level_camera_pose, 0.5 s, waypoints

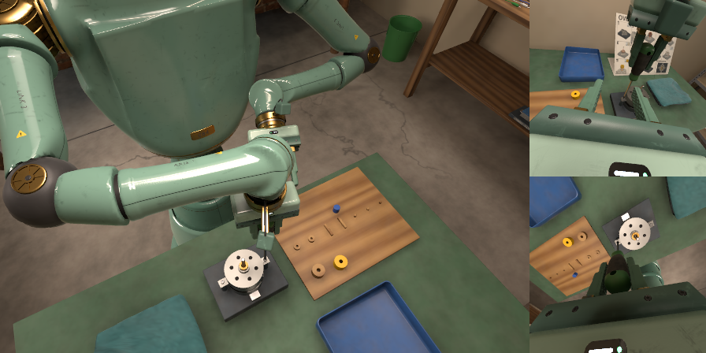R 2 585 283, 1 100 -1, -97 0 -23, 33. L 35 585 395, 14 33 -93, -99 1 -15, 52. Base. Camera 820, 0 82 57, 100 0 0
R501646321501600499403500477033 L509646349514533407401501485052 B500500500

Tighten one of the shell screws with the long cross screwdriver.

R501647321500600499429501571023
